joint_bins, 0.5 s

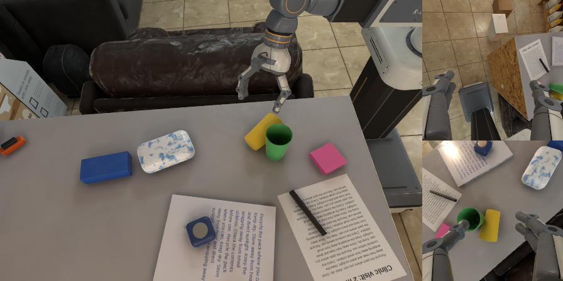R joints 79 104 68 18 -86 50, 225 -693 199, 36 -23 -90, -61 -79 -5, 81, tips 0 -50 146, 12 48 147, -12 48 147. L joints -18 117 102 15 -98 100, 547 -54 318, 22 -34 -92, -25 -93 28, 126, tips 0 75 145, 12 -74 147, -12 -74 147. Torso joints 715. Camera 670 -778 777, -50 -7 -87, 2 100 -9

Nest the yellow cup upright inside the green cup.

131 120 114 124 126 144 181 128 128 128 128 128 128 128 128 128 128 128 128 128 128 128 255 128 128 128 128 128 128 128 128 128 128
